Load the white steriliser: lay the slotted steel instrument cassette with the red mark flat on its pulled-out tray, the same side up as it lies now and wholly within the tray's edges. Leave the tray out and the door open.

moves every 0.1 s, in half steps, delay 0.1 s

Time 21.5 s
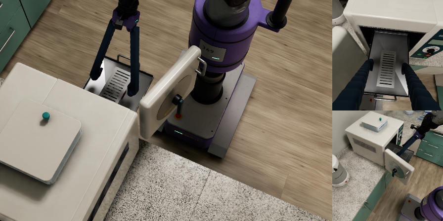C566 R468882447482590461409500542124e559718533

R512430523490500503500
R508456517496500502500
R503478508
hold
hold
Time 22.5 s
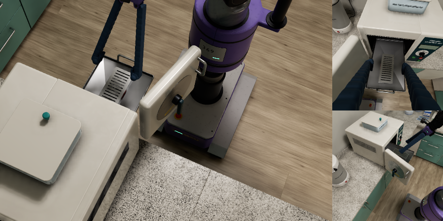C566 R471867452479586454409500542124e574716543

hold
hold
hold
hold
hold
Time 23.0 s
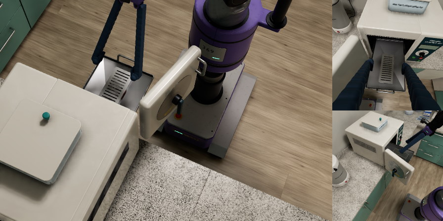C566 R471867452479586454409500542124e574716543

done
